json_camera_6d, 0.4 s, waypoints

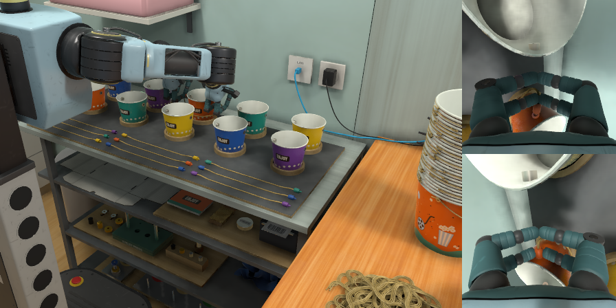R -31 -164 1572, 17 51 84, -51 78 -37, 0, tips 19 -7 108, 19 7 108, -19 12 109, -19 -12 109. L -181 -215 1646, 23 50 84, 49 -80 35, 0, tips 19 4 110, 19 -7 111, -19 -7 110, -19 6 109. Base. Camera 707, 1 -87 -50
{"right": {"position": [-0.031, -0.164, 1.572], "rotation": [0.843, 0.365, -0.394, -0.510, 0.776, -0.371], "gripper": 0.000, "thumb": [0.019, -0.007, 0.108], "index": [0.019, 0.007, 0.108], "middle": [-0.019, 0.012, 0.109], "ring": [-0.019, -0.012, 0.109]}, "left": {"position": [-0.181, -0.215, 1.646], "rotation": [-0.842, -0.331, 0.426, 0.490, -0.799, 0.348], "gripper": 0.000, "thumb": [0.019, 0.004, 0.110], "index": [0.019, -0.007, 0.111], "middle": [-0.019, -0.007, 0.110], "ring": [-0.019, 0.006, 0.109]}, "base": [0.000, 0.000, 0.000]}

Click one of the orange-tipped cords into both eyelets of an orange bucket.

{"right": {"position": [-0.032, -0.164, 1.571], "rotation": [0.848, 0.352, -0.397, -0.500, 0.781, -0.376], "gripper": 0.000, "thumb": [0.019, -0.007, 0.108], "index": [0.019, 0.006, 0.107], "middle": [-0.019, 0.009, 0.107], "ring": [-0.019, -0.009, 0.107]}, "left": {"position": [-0.183, -0.215, 1.642], "rotation": [-0.842, -0.331, 0.426, 0.490, -0.800, 0.348], "gripper": 0.000, "thumb": [0.019, 0.000, 0.108], "index": [0.019, -0.001, 0.107], "middle": [-0.019, -0.001, 0.106], "ring": [-0.019, 0.001, 0.106]}, "base": [0.000, 0.000, 0.000]}
